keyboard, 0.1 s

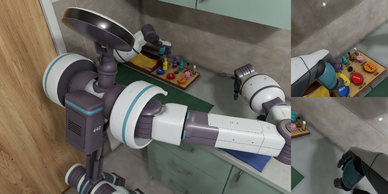R 494 891 1010, 0 100 0, 52 0 85, 40, tips 21 28 153, 30 88 154, 6 88 155. L 96 850 1352, 3 100 -4, -74 -1 -67, 6, tips 21 -39 153, 24 -74 155, 9 -56 78. Base. Camera 1004, -3 66 75, 100 5 0

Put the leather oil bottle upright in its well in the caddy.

L> d3 r1 w13 e1 x6
